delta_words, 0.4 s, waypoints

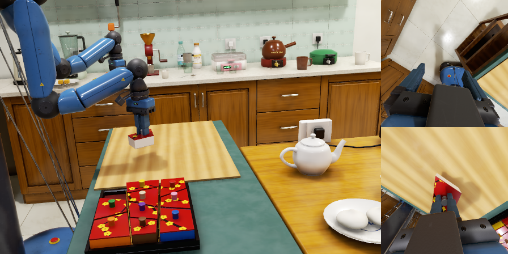R -194 426 1310, 0 100 1, 85 1 -53, 16. L -385 364 1918, 0 100 0, 57 0 -82, 94. Base. Camera 531, -2 31 95, 100 5 0

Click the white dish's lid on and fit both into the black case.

R left 9 up 1 near 121 tipnear 1 cw 51 close 16 L right 0 B500500500
